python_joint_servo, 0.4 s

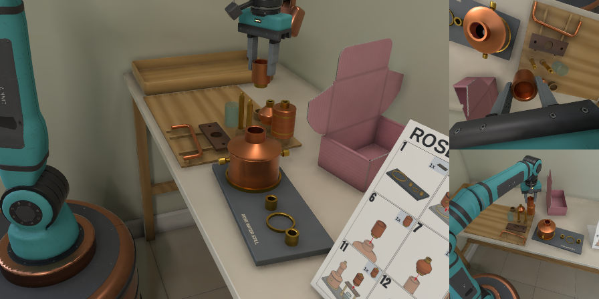R joints 12 -2 98 0 84 -47, 624 -121 219, 0 0 -100, -56 83 0, 43. Camera 324 -1004 531, 21 84 -49, 97 -23 2
arm.servo_j([0.212, -0.038, 1.710, 0.002, 1.467, -0.812])
arm.gripper.move(0.043)

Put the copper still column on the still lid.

arm.servo_j([0.417, -0.045, 1.723, -0.004, 1.465, -0.979])
arm.gripper.move(0.033)
